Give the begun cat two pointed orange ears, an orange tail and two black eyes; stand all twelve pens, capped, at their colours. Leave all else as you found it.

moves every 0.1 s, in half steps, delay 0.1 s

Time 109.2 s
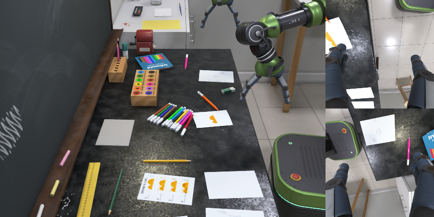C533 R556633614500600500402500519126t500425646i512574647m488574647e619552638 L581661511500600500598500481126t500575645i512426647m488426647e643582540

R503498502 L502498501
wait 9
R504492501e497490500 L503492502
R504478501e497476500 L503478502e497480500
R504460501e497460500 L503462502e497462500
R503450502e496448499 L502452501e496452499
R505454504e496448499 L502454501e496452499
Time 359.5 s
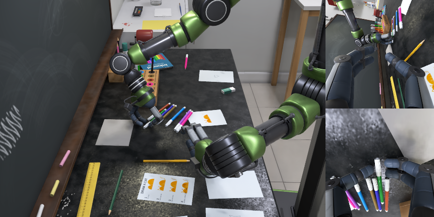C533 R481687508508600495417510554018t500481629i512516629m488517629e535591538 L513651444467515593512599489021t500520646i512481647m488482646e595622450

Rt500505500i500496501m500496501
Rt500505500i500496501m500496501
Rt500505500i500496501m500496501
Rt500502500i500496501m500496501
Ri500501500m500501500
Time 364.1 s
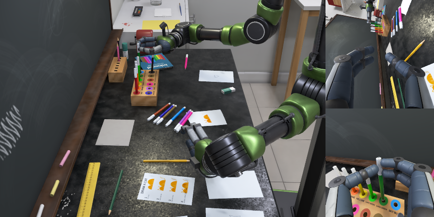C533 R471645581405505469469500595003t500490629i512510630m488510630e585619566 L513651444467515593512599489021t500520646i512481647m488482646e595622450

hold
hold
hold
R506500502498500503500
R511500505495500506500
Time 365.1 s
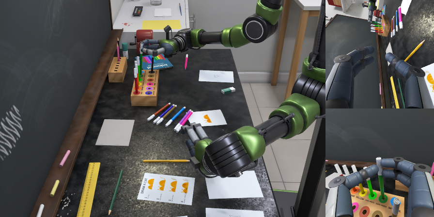C533 R474647583405495469469503595003t500490629i512510630m488510630e585619567 L513651444467515593512599489021t500520646i512481647m488482646e595622450

R517504510491500516500
R516504509491500513500
R512502507492500511500
R506500502
R500500497
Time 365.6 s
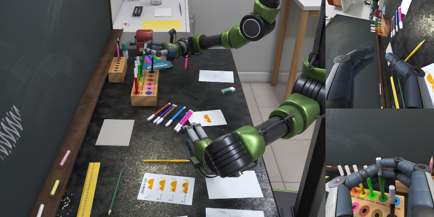C533 R477648585406483470469506595003t500490629i512510630m488510630e583618570 L513651444467515593512599489021t500520646i512481647m488482646e595622450

R495502496
R495504496
R498506496
R500506497
R501506498
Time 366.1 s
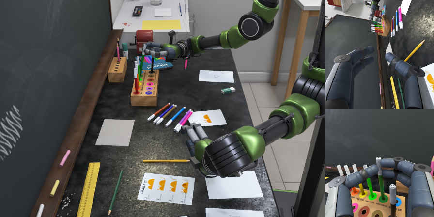C533 R476649585406482470469506595003t500490629i512510630m488510630e582618571 L513651444467515593512599489021t500520646i512481647m488482646e595622450

R501506498i500497498m500497498
hold
hold
hold
R498498499502500497500
R495498496505500494500
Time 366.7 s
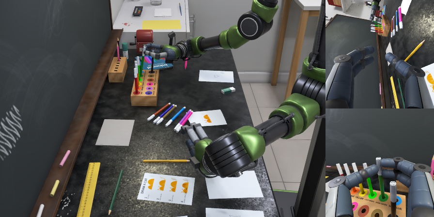C533 R476650585406482470469506595003t500490629i512510630m488510630e581618571 L513651444467515593512599489021t500520646i512481647m488482646e595622450

R494498495507500490500
R493498492508500489500
R492498494507500488500
R493498492507500488500
R492498494508500489500
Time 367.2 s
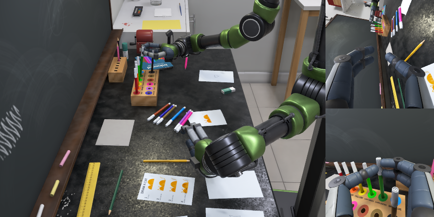C533 R474650584405490469469504595003t500490629i512510630m488510630e583618569 L513651444467515593512599489021t500520646i512481647m488482646e595622450

R490500493508500489500
R490500493508500489500
R492502491507500488500
R493510492507500490500
R495520494506500492500
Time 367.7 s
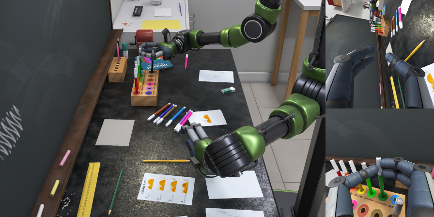C533 R472651582405501469469501595003t500490630i512510630m488510630e584619568 L513651444467515593512599489021t500520646i512481647m488482646e595622450

R495520496
R497516498502500497500
hold
hold
hold
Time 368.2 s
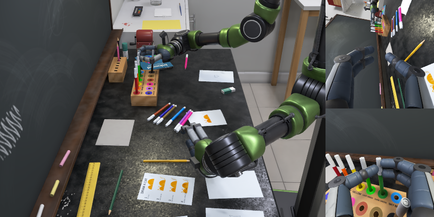C533 R470654581405506469469499595003t500490630i512510630m488510630e583619568 L513651444467515593512599489021t500520646i512481647m488482646e595622450

hold
Rt500501500i500499500m500498499
Rt500501500i500499500m500499500
Rt500498500i500502500m500502500
Rt500497500i500503500m500503500
Rt500496500i500504500m500505500
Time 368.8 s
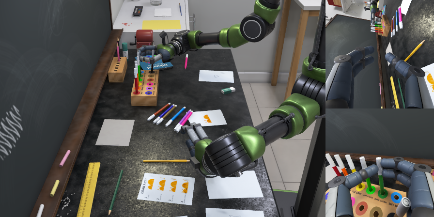C533 R470655581405506469469499595005t500488630i512511630m488511630e583619568 L513651444467515593512599489021t500520646i512481647m488482646e595622450

Rt500493500i500506500m500507500
Ri500505500m500505500
Ri500504500
hold
Rm500501500
hold
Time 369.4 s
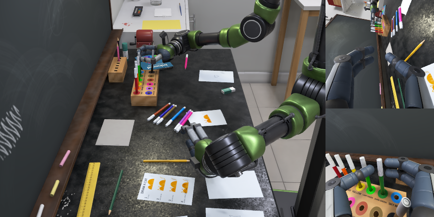C533 R470655581405506469469499595019t500481630i512517630m488518630e583619568 L513651444467515593512599489021t500520646i512481647m488482646e595622450

hold
R508490499
R518472499
R533456489504498495500
R546444474511494488500
R551454448521488478500
R550476422532480469500
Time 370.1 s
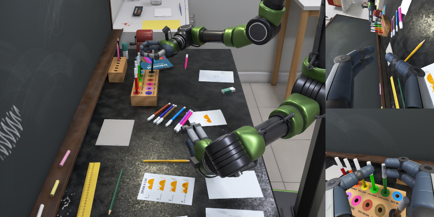C533 R475649580406510468468498595020t500481630i512518630m488518630e589620564 L513651444467515593512599489021t500520646i512481647m488482646e595622450

R543500405540476460500
R540516398543476455500
R540526398544478453500
R540534398546480454500
R540540398548482455500
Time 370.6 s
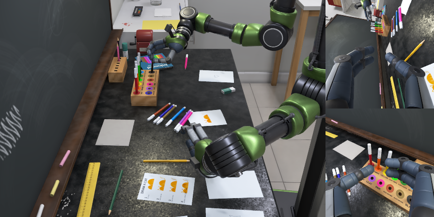C533 R485649560420546462451484586020t500481630i512518630m488518630e598622556 L513651444467515593512599489021t500520646i512481647m488482646e595622450

R539546400549482454500
R538552401550484455500
R535558402550484455500
R534564403552484459500
R534568406554484460500
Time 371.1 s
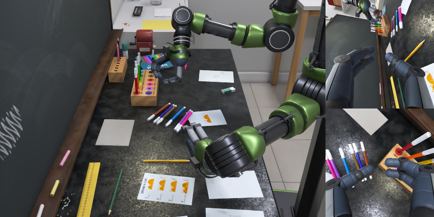C533 R494661537447582479433475570020t500481630i512518630m488518630e597622553 L513651444467515593512599489021t500520646i512481647m488482646e595622450

R532566416550486465500
R526562430545488469500
R518556451533490475500
R510550473521492478500
R505536489509494484500
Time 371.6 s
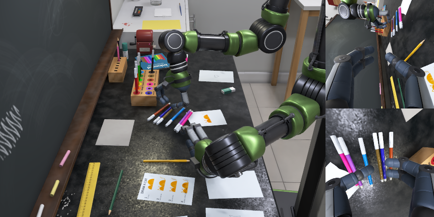C533 R500676521471595508420471552020t500481630i512518630m488518630e586620548 L513651444467515593512599489021t500520646i512481647m488482646e595622450

R502520497
hold
R502500501
hold
hold
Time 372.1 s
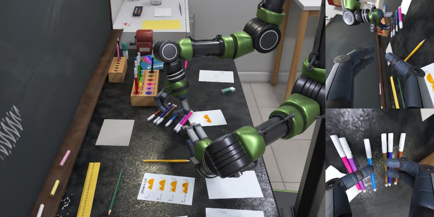C533 R501681519478597512416475549020t500481630i512518630m488518630e581619546 L513651444467515593512599489021t500520646i512481647m488482646e595622450

hold
R499510502501502498500
R496518502502504497500
R496520502
R497516500
